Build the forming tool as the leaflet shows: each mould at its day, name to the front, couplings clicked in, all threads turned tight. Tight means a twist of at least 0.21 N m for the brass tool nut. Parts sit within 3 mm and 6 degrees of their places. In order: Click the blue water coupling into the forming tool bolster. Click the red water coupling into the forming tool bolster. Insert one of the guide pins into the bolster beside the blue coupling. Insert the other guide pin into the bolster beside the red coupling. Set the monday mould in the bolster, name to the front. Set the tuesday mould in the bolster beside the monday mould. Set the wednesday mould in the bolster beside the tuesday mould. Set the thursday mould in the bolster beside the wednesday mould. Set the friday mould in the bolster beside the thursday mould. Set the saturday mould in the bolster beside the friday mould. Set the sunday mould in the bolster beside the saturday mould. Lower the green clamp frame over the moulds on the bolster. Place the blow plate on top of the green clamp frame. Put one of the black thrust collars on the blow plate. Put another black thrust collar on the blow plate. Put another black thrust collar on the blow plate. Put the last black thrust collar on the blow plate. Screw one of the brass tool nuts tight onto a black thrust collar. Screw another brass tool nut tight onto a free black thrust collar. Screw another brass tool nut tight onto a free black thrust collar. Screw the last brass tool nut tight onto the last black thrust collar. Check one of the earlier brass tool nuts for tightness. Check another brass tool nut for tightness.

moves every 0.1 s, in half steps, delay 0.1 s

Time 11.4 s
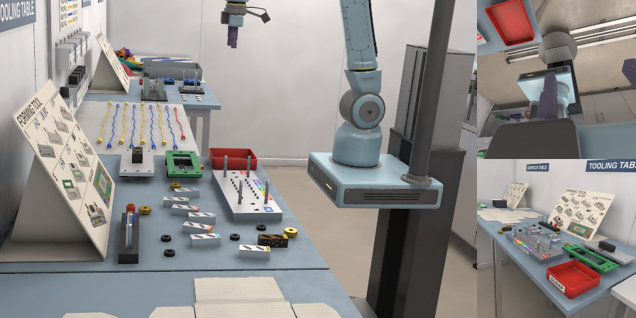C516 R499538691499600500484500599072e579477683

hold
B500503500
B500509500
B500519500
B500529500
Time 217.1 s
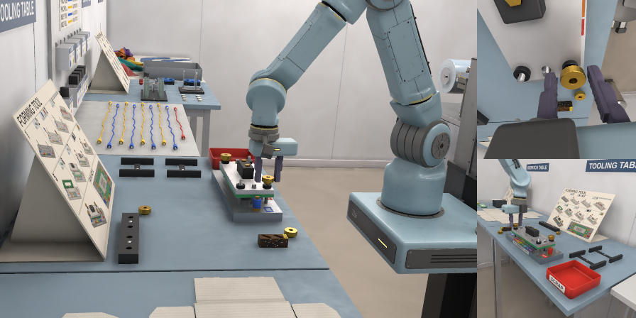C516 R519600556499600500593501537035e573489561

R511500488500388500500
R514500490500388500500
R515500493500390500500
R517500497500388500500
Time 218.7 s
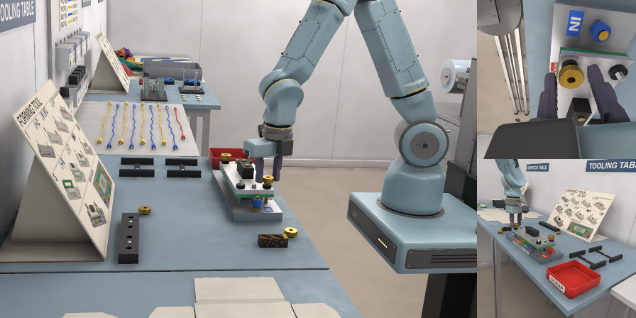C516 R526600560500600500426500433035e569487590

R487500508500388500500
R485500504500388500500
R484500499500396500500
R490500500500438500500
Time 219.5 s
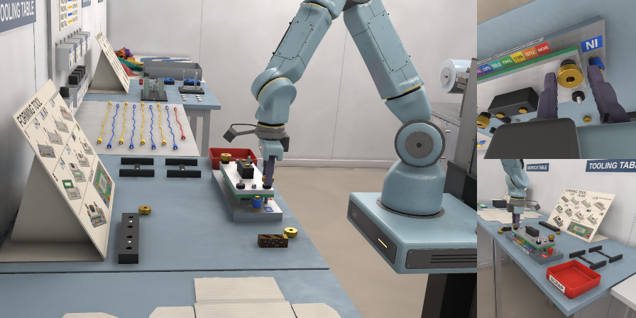C516 R523600561500600499507499400035e565490599

R501500498500500500465
hold
R500500500
hold
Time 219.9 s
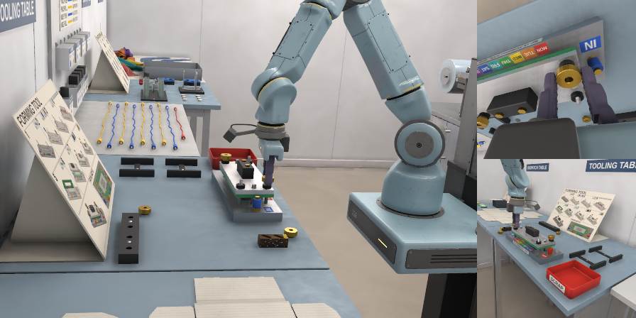C516 R523600561500600499507499400028e565490599

hold
hold
R501500503500512500500
R506500499502552501500
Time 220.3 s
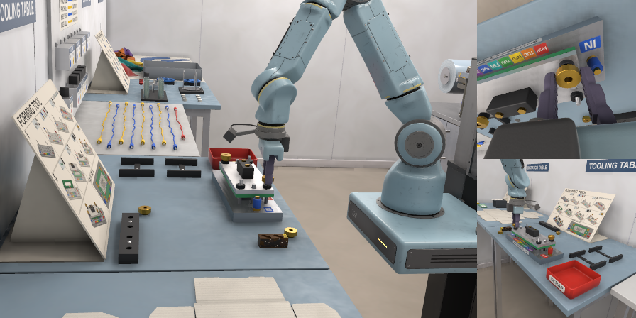C516 R523600561500600499506499400027e565490599

R511500498502592501500
R512500494500610500500
R511500491501614498500
R510500490501614498500
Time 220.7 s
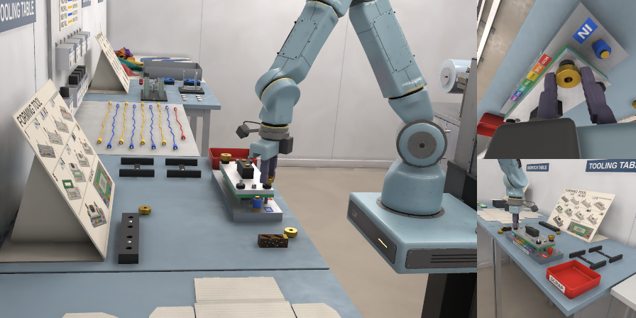C516 R525600560499600500442499419027e568488594

R506502487500612500500
R505502486500612500500
R501502484501612498500
R499502484500614500500
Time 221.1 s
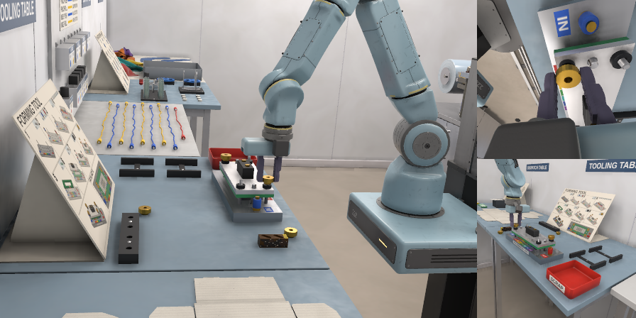C516 R527600558499600500400499499027e571486584

R494502484500614500500
R493502485500612500500
R490502486500612500500
R488502489500614500500
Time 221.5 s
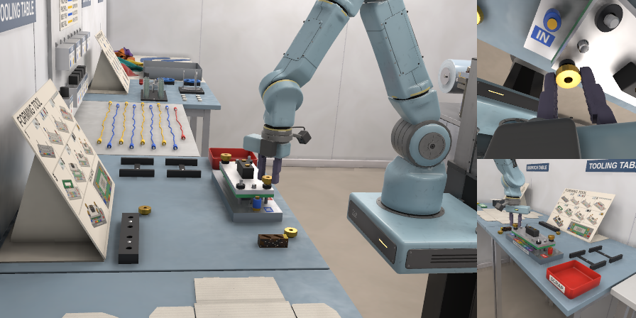C516 R526600556499600500426499567027e572486578

R486502493500612500500
R485502494500612500500
R485502497500612500500
R484502501500612500500
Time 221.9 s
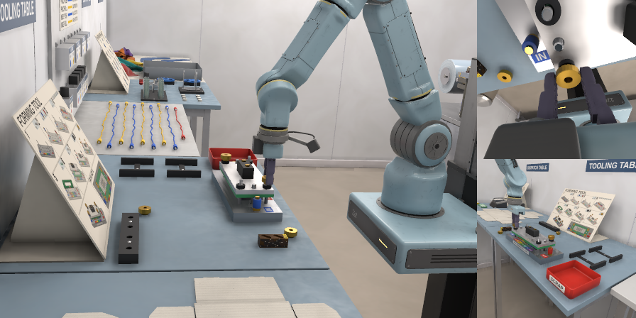C516 R523600554500600500512500599027e573487570

R485502504500612500500
R487502505500612500500
R489502509500614500500
R490502510500612500500
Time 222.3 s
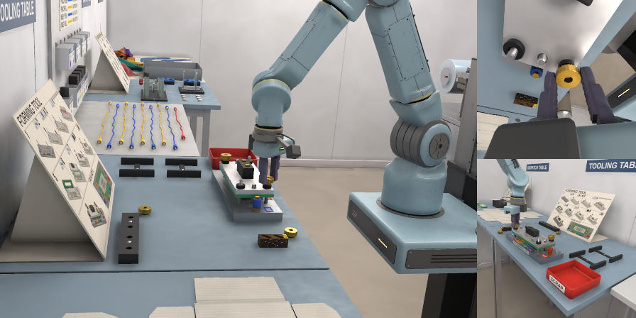C516 R521600555500600500583501556027e573488564

R494502513500610500500
R496502512500612500500
R501502513500612500500
R504502512500614500500
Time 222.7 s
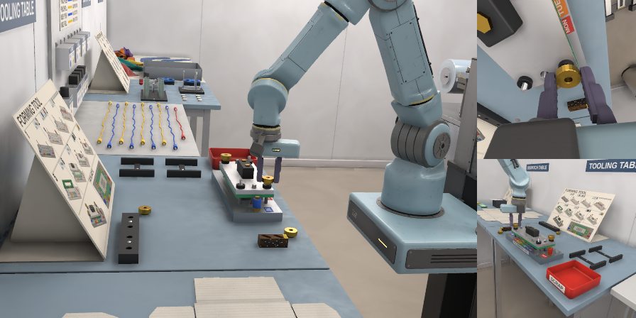C516 R520600558499600499599500487027e574489559

R506502512501614498500
R508502510500612500500
R510502507500610500500
R512502504501612498500
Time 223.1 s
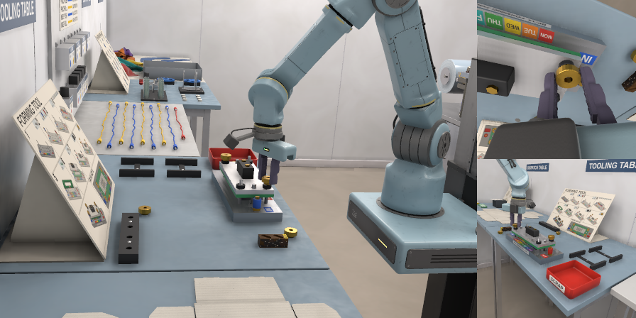C516 R521600560499600499555500417027e576490552

R513502502500612500500e514512459
R514502497500610500500e516516455
R512502496500602500500e516520453
R508502496500562500500e510514468
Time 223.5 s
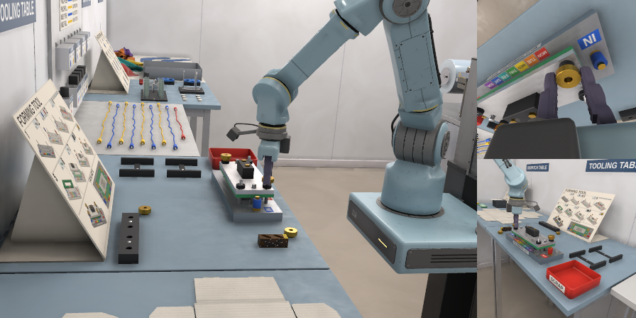C516 R524600561499600500476499403027e579493543

R502500497500522500500e504504488
hold
hold
R499500497500498500510
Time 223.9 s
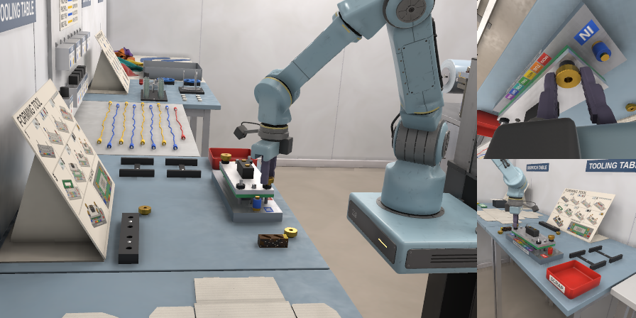C516 R524600561499600500458499409027e581495539

R499500497500498500508
hold
hold
R499500497500488500500
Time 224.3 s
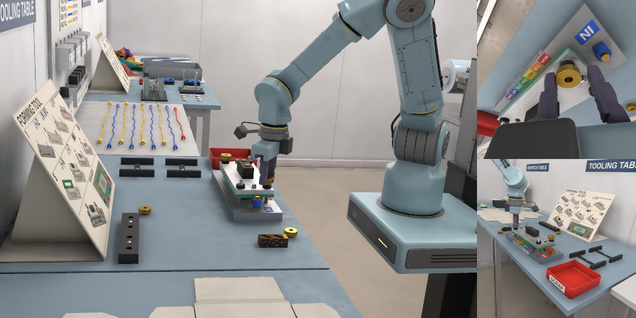C516 R524600561499600500458500409035e581495539

R495500504500446500500
R490500508500406500500
R484500506498388499500
R484500499498386499500
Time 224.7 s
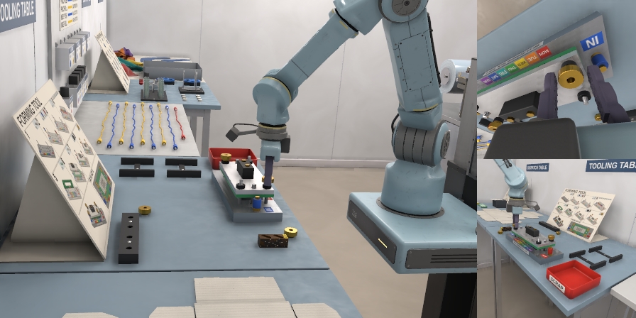C516 R523601562499600500504500400035e579493544

R485500494500386500500
R487500491500388500500
R489500488500388500500
R492500487500388500500
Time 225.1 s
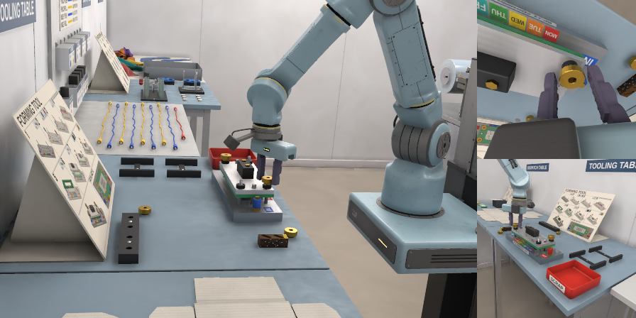C516 R520601560499600500578500437035e575490553

R494500484500388500500
R497500483500386500500
R501500484500388500500
R506500485500388500500
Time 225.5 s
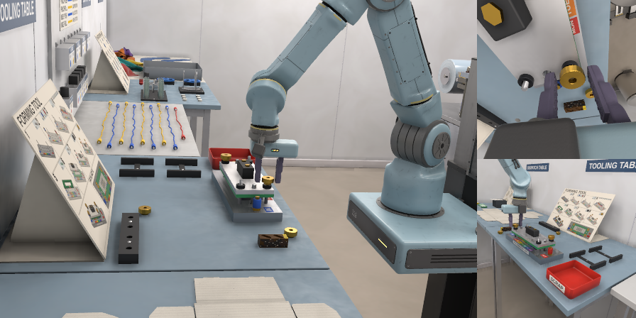C516 R519600557499600500596501527035e573488562

R507500486500386500500
R511500488500386500500
R514500490501390498500
R516500494501388498500
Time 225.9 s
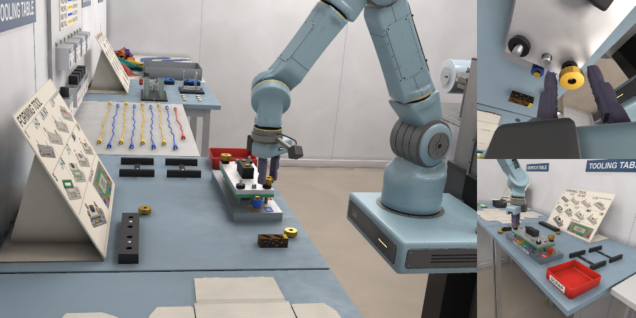C516 R521600554499600500543500590035e572487567

R517500497500390500500
R516500501498388499500
R515500503500388500500
R514500507500386500500
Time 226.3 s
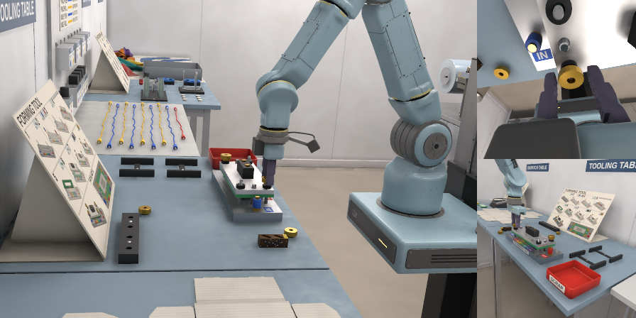C516 R524601554499600500462500592035e572486574

R515500510500386500500
R511500512500388500500
R507500515500388500500
R506500516498388499500
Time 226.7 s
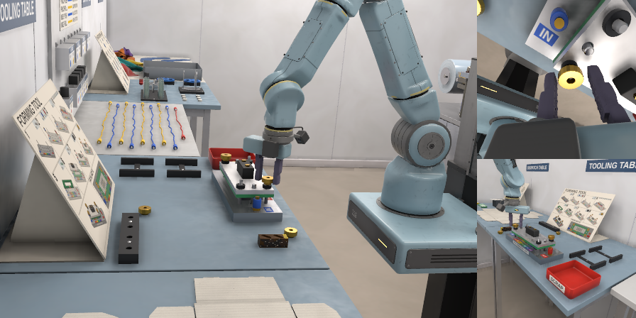C516 R527601556499600500405499532035e572486581

R501500516498388499500
R499500516500388500500
R494500515500388500500
R490500515500386500500
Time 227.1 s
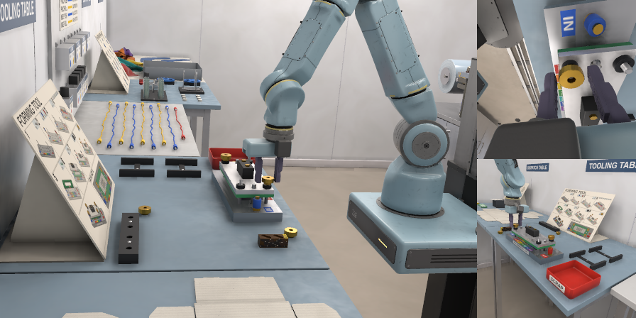C516 R527601560500600500413500451035e570486589

R486500513500388500500
R487500508500388500500
R486500503498388499500
R486500500498398499500
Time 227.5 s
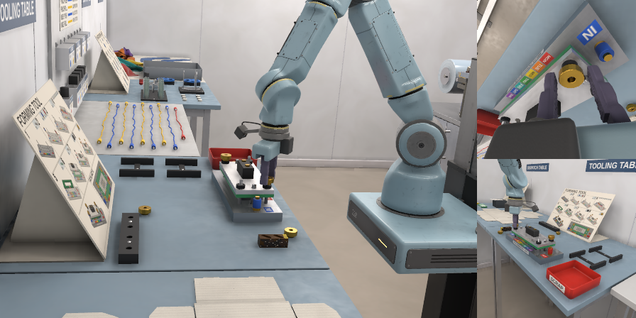C516 R524600562499600500469500405035e567488595

R489500498500438500500
R496500499500478500500
hold
hold
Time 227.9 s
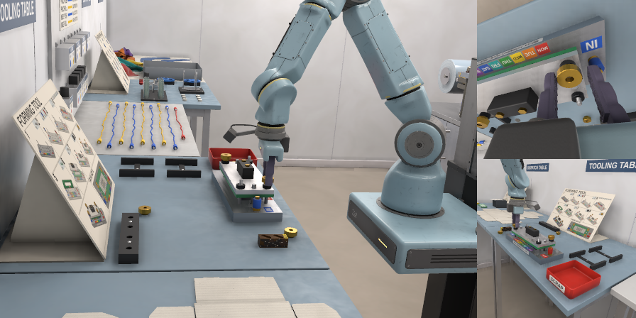C516 R523600561500600500507500400035e564490599

R500500500500500500465
hold
hold
R501500503500502500500
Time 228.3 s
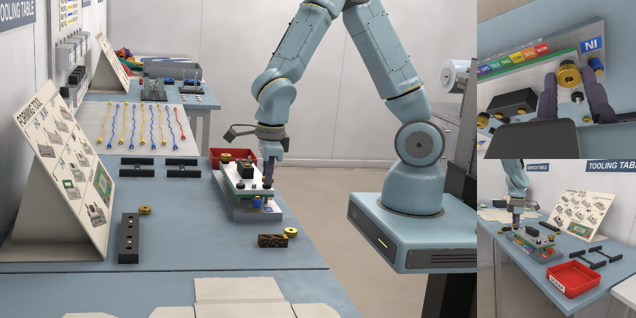C516 R523600561500600500507500400028e564490599

hold
hold
R503500502500512500500
R507500500500552500500
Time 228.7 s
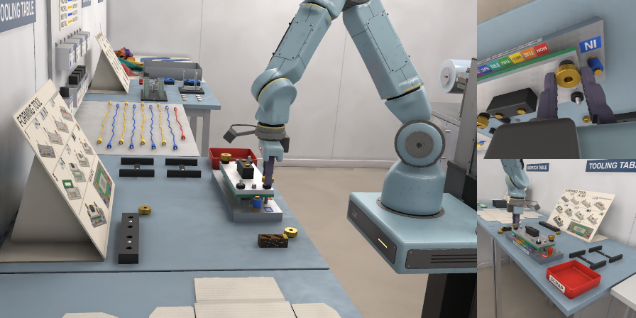C516 R523600561499600500503500400027e565490599

R514500497500592500500
R513500495500610500500
R513500492500614500500
R512500489500614500500
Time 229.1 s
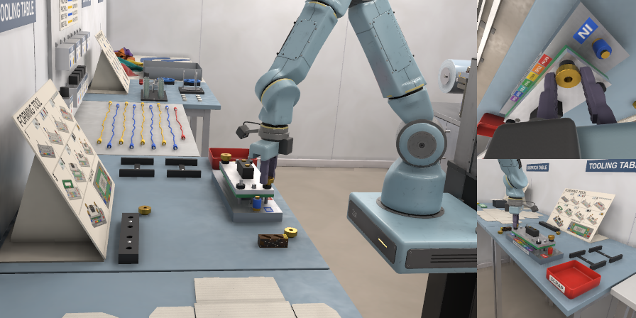C516 R525600560499600500434499425027e568487592

R509500487500614500500
R506500485500612500500
R503500485500614500500
R499500484500614500500
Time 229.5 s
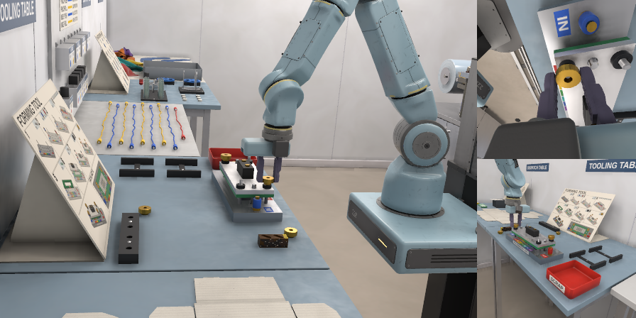C516 R526600558499600500401499488027e570486586

R497500483500614500500
R493500485500614500500
R490500486500616500500
R488500489500612500500
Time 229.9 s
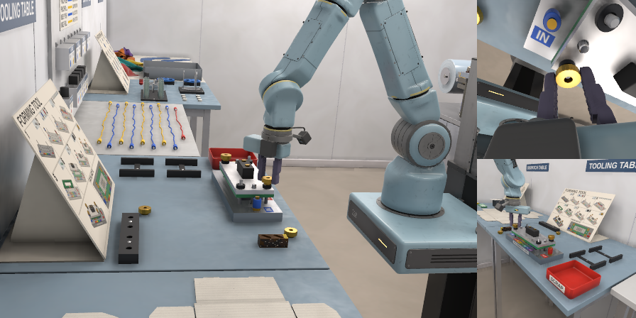C516 R526600555499600500434500575027e572486577

R486500493500612500500
R485500494500614500500
R484500499500616500500
R484500501500612500500
